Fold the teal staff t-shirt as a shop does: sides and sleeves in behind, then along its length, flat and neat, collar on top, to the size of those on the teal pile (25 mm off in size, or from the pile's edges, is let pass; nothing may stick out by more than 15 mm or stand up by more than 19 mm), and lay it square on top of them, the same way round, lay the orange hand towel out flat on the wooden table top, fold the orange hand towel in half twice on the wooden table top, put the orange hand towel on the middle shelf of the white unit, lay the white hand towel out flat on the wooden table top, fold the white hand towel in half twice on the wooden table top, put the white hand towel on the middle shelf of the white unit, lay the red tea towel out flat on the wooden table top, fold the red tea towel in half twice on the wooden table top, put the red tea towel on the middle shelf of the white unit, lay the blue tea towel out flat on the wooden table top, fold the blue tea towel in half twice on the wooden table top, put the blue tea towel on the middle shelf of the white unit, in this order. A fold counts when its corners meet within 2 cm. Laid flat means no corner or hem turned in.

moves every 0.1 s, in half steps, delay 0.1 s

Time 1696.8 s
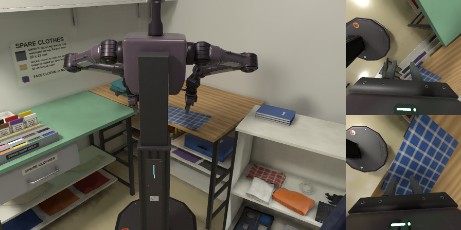C525 R530692665485597520495479598036e610602638 L452692656513597521495479598036e369610629

B492483549
B493485541
B494489532
B496492522
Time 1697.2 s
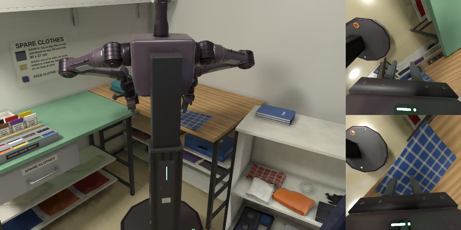C525 R525692668482597517480479596036e609602651 L449692647509597523480479596036e371610611

B498496511
hold
hold
R501494501500496497500 L503498503500496494500 B500500500
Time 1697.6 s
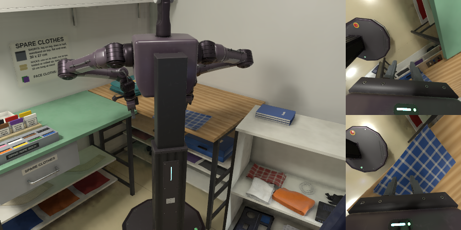C525 R524692668482597517478479595036e609602653 L449692645509597523479479595036e372610608

R505490503500494497500 L511498506502490490500
R507484507500490494500 L516498512501484486500
R509482510501486492500 L520496517501478480500
R508482515501486492500 L522496518501476477500
